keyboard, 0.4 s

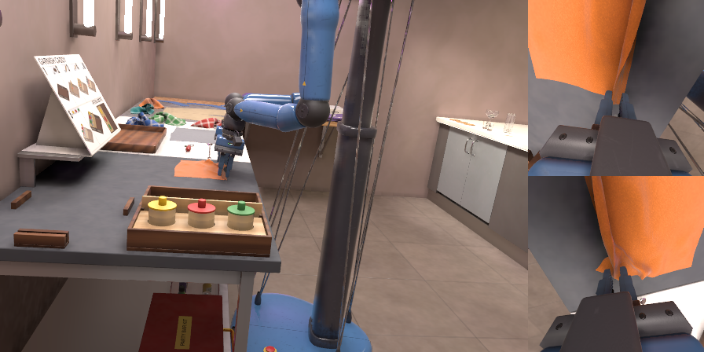R -120 413 1725, -13 99 -2, -99 -13 -11, 16. L -98 410 1524, -12 99 -1, 99 12 11, 16. Base. Camera 1286, 3 26 97, 99 -10 0

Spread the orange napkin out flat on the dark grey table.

R> d2 r17 w1 i1 l5 L> d2 r16 i1 l5
